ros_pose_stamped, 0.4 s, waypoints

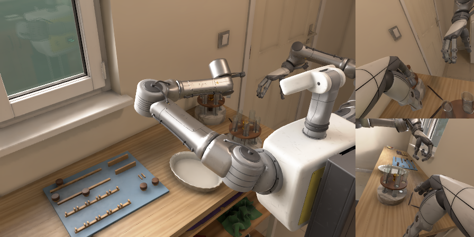R 559 -367 1025, -24 28 -93, 35 92 18, 104, tips 9 -10 133, 25 112 135, 6 113 135, -11 113 131. L 601 -124 1090, 1 -26 -97, -82 55 -15, 6, tips 17 -35 122, 18 -67 124, 7 -47 80, -11 -44 71. Base. Camera -424 741 1799, 73 -42 -54, -51 -86 -1
right_pose: {position: {x: 0.5593, y: -0.3671, z: 1.0249}, orientation: {x: -0.162, y: -0.969, z: -0.119, w: 0.146}}
right_gripper: {position: 0.1037}
right_thumb: {thumb_x: 0.0088, thumb_y: -0.0100, thumb_z: 0.1331}
right_index: {index_x: 0.0249, index_y: 0.1123, index_z: 0.1349}
right_middle: {middle_x: 0.0065, middle_y: 0.1127, middle_z: 0.1353}
right_ring: {ring_x: -0.0113, ring_y: 0.1131, ring_z: 0.1313}
left_pose: {position: {x: 0.6005, y: -0.1243, z: 1.0897}, orientation: {x: 0.460, y: -0.878, z: 0.117, w: 0.058}}
left_gripper: {position: 0.0060}
left_thumb: {thumb_x: 0.0170, thumb_y: -0.0345, thumb_z: 0.1224}
left_index: {index_x: 0.0185, index_y: -0.0667, index_z: 0.1241}
left_middle: {middle_x: 0.0072, middle_y: -0.0468, middle_z: 0.0803}
left_ring: {ring_x: -0.0106, ring_y: -0.0436, ring_z: 0.0711}
base: {forward: 0.0000, left: 0.0000, turn_left: 0.000}

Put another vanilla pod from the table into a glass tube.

right_pose: {position: {x: 0.5594, y: -0.3668, z: 1.0250}, orientation: {x: -0.161, y: -0.969, z: -0.120, w: 0.146}}
right_thumb: {thumb_x: 0.0088, thumb_y: -0.0099, thumb_z: 0.1331}
right_index: {index_x: 0.0249, index_y: 0.1122, index_z: 0.1349}
right_middle: {middle_x: 0.0065, middle_y: 0.1127, middle_z: 0.1354}
right_ring: {ring_x: -0.0114, ring_y: 0.1130, ring_z: 0.1314}
left_pose: {position: {x: 0.6272, y: -0.1138, z: 1.0444}, orientation: {x: 0.512, y: -0.826, z: 0.128, w: 0.199}}
left_gripper: {position: 0.0062}
left_thumb: {thumb_x: 0.0171, thumb_y: -0.0343, thumb_z: 0.1224}
left_index: {index_x: 0.0184, index_y: -0.0662, index_z: 0.1242}
left_middle: {middle_x: 0.0072, middle_y: -0.0468, middle_z: 0.0804}
left_ring: {ring_x: -0.0104, ring_y: -0.0435, ring_z: 0.0706}
base: {forward: -0.0001, left: 0.0000, turn_left: 0.000}
